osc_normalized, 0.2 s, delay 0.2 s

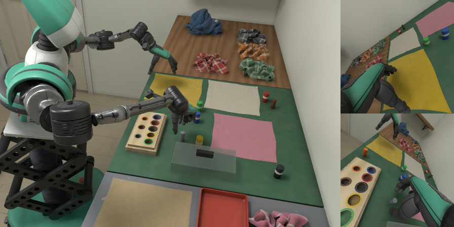R 537 -220 921, -1 1 -100, 54 84 0, 46, tips 15 16 124, 23 78 125, 6 77 125, -10 40 66, -21 39 60. L 527 160 938, 0 0 -100, -100 0 0, 96, tips 15 12 123, 21 -106 124, 4 -106 125, -13 -107 122, -28 -104 102. Base. Camera 327 -1072 1643, 16 78 -60, 99 -16 5

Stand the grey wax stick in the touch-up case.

[0.023, 0.005, -0.006, -0.004, 0.004, 0.061, 0.04, 0.000, 0.000, 0.000, 0.000, 0.000, 0.000, 0.000, 0.000, 0.000, 0.000, 0.000, 0.000, 0.000, 0.000, 0.000, 0.000, 0.000, 0.000, 0.000, 0.000, 0.000, -1.00, 0.000, 0.000, 0.000, 0.000, 0.000, 0.000, 0.000, 0.000, 0.000, 0.000, 0.000, 0.000, 0.000, 0.000, 0.000, 0.000, 0.000, 0.000]
